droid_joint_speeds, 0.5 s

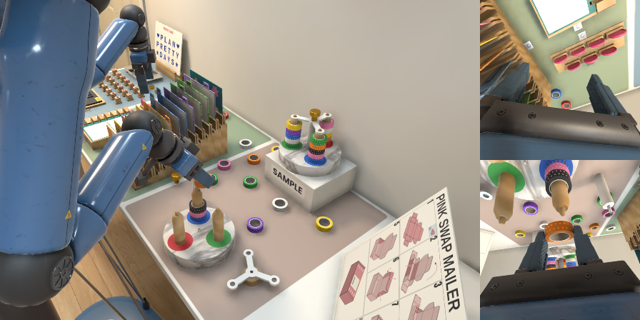R joints -30 -40 139 -22 -70 39, 311 -174 1027, 58 -7 -81, 12 99 0, 43. L joints 15 15 103 0 -113 -60, 511 332 1049, 9 2 -100, 70 71 8, 94. Torso joints 832. Base. Camera -135 -709 1573, 60 55 -58, 68 -73 1

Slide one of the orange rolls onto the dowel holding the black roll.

[-0.23, -0.04, -0.02, -0.11, -0.04, 0.24, 0.59, 0.00, 0.00, 0.01, 0.00, 0.00, 0.00, 0.00, 0.000, 0.000, 0.000, 0.000]
